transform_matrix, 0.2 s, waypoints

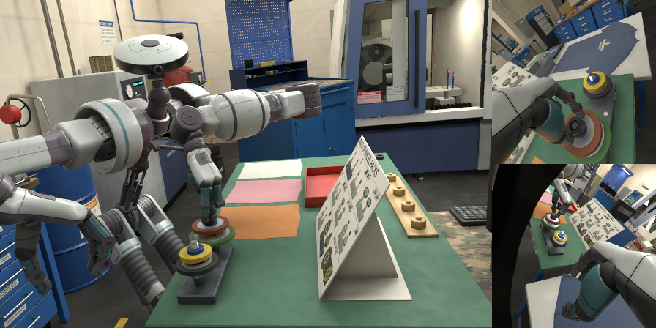R 582 -656 226, 0 -1 -100, 32 95 -1, 58, tips 21 18 154, 30 97 155, 6 97 155. L 506 -222 141, 0 0 -100, -92 40 0, 4, tips 1 -39 153, 42 -72 155, 9 -55 87. Base. Camera 1184 -946 546, -57 77 -28, 82 57 -11
right matrix: -0.949 0.315 0.000 0.582 0.315 0.949 -0.007 -0.656 -0.002 -0.007 -1.000 0.226; gripper: 0.058; thumb: 0.021 0.018 0.154; index: 0.030 0.097 0.155; middle: 0.006 0.097 0.155
left matrix: -0.396 -0.918 -0.003 0.506 -0.918 0.396 0.003 -0.222 -0.001 0.004 -1.000 0.141; gripper: 0.004; thumb: 0.001 -0.039 0.153; index: 0.042 -0.072 0.155; middle: 0.009 -0.055 0.087
base: 0.000 0.000 0.000

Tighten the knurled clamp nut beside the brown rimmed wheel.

right matrix: -0.949 0.315 -0.001 0.583 0.315 0.949 -0.007 -0.656 -0.002 -0.007 -1.000 0.226; gripper: 0.059; thumb: 0.022 0.018 0.154
left matrix: -0.397 -0.918 -0.003 0.507 -0.918 0.397 0.002 -0.222 0.000 0.004 -1.000 0.140; gripper: 0.007; thumb: -0.003 -0.037 0.153; index: 0.045 -0.075 0.155
